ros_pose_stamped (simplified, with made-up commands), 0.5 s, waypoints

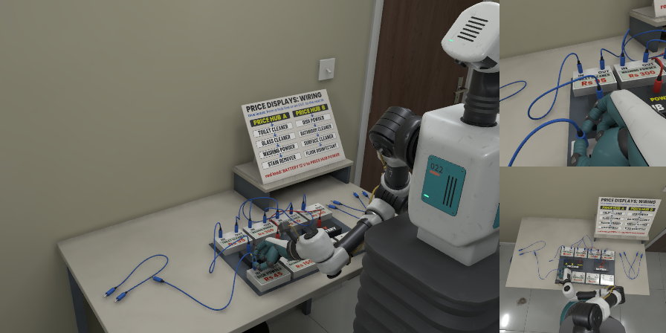R 232 -440 48, 66 -27 -70, -36 -93 1, 1, tips 19 35 107, 18 57 107, 6 45 63, -10 43 56, -22 42 51. Base. Camera 888 498 899, -51 -75 -42, -83 55 2
pose: {position: {x: 0.2319, y: -0.4400, z: 0.0476}, orientation: {x: 0.906, y: -0.169, z: 0.380, w: 0.076}}
gripper: {position: 0.0014}
thumb: {thumb_x: 0.0191, thumb_y: 0.0351, thumb_z: 0.1071}
index: {index_x: 0.0185, index_y: 0.0575, index_z: 0.1074}
middle: {middle_x: 0.0063, middle_y: 0.0455, middle_z: 0.0626}
ring: {ring_x: -0.0102, ring_y: 0.0428, ring_z: 0.0559}
little: {little_x: -0.0220, little_y: 0.0422, little_z: 0.0510}
base: {forward: 0.0000, left: 0.0000, turn_left: 0.000}

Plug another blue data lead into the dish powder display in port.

pose: {position: {x: 0.2292, y: -0.4378, z: 0.0327}, orientation: {x: 0.917, y: -0.173, z: 0.353, w: 0.066}}
gripper: {position: 0.0000}
thumb: {thumb_x: 0.0212, thumb_y: 0.0607, thumb_z: 0.0886}
index: {index_x: 0.0245, index_y: 0.0345, index_z: 0.0894}
middle: {middle_x: 0.0063, middle_y: 0.0455, middle_z: 0.0625}
ring: {ring_x: -0.0103, ring_y: 0.0429, ring_z: 0.0555}
little: {little_x: -0.0216, little_y: 0.0423, little_z: 0.0512}
